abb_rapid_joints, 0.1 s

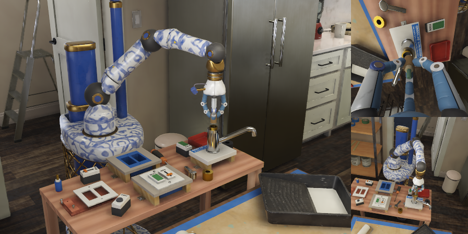R joints 106 -43 120 73 36 84 -129, 455 349 203, -1 0 -100, -84 54 1, 17, tips 0 -18 145, 13 8 146, -14 8 146. Torso joints 517. Base. Camera 1725 -484 787, -83 43 -36, 46 89 -1
MoveAbsJ [105.7,-43.0,120.5,72.5,36.3,84.1,-129.1], vmax, fine, tool0;
g_MoveTo 17.2;
Set_thumb [0.0,-17.8,144.9];
Set_index [12.9,8.3,145.7];
Set_middle [-14.5,8.1,145.5];
Set_torso [517.2];
Set_base [0.0,0.0,0.0];

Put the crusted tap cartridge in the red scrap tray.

MoveAbsJ [101.2,-39.8,121.1,75.8,33.6,83.1,-126.1], vmax, fine, tool0;
g_MoveTo 19.0;
Set_thumb [0.0,6.2,131.9];
Set_index [-19.1,-11.7,119.6];
Set_middle [16.5,-8.9,121.5];
Set_base [-0.1,-0.1,0.0];
